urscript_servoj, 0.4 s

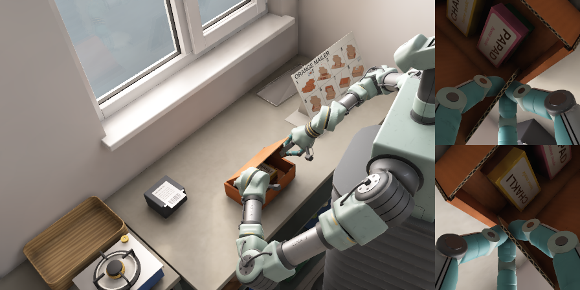R joints 42 47 -74 128 44 -87 96, 467 -155 128, 60 19 -78, 77 10 62, 1, tips 0 -8 146, 12 3 147, -4 2 145. L joints 44 34 -65 111 60 -73 52, 517 55 130, 45 -44 -78, -65 44 -62, 0, tips 0 6 146, 11 -5 147, -6 -3 145. Torso joints 447. Base. Camera -32 846 1291, 45 -55 -70, -84 -53 -13
servoj([0.7409, 0.8129, -1.2914, 2.2279, 0.7685, -1.5147, 1.6671]) # right
rq_move(254) # right
set_thumb([0.000, -0.008, 0.146]) # right
set_index([0.012, 0.003, 0.147]) # right
set_middle([-0.004, 0.002, 0.145]) # right
servoj([0.7741, 0.6011, -1.1357, 1.9297, 1.0464, -1.2717, 0.9006]) # left
rq_move(255) # left
set_thumb([0.000, 0.006, 0.146]) # left
set_index([0.011, -0.005, 0.147]) # left
set_middle([-0.006, -0.003, 0.145]) # left
set_torso([0.447])
set_base([0.000, 0.000, 0.0000])

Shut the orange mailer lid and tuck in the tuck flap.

servoj([0.6290, 0.8031, -1.3163, 2.2109, 0.5255, -1.4511, 1.6585]) # right
rq_move(252) # right
set_thumb([0.000, 0.005, 0.139]) # right
set_index([-0.008, -0.005, 0.135]) # right
set_middle([0.011, -0.006, 0.135]) # right
servoj([0.6478, 0.6229, -1.1195, 1.9381, 0.8400, -1.1221, 0.8301]) # left
rq_move(252) # left
set_thumb([0.000, -0.007, 0.139]) # left
set_index([-0.007, 0.004, 0.136]) # left
set_middle([0.008, 0.005, 0.136]) # left
